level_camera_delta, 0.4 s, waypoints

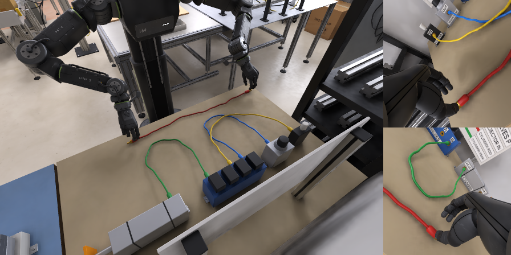R -266 618 486, -15 98 -13, 52 -3 -85, 25, tips 13 20 104, 20 58 106, 6 58 105, -9 34 56, -18 33 50. L 271 617 791, 19 98 6, -49 4 87, 25, tips 13 -20 104, 20 -58 105, 5 -58 105, -9 -34 55, -18 -33 50. Base. Camera 1505, -3 77 64, 100 4 0

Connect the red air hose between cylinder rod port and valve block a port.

R494535502500500500499t500501500i500500500m500501500l500500500 L497535498500500500501t501500500m500501500l501500499 B500500500
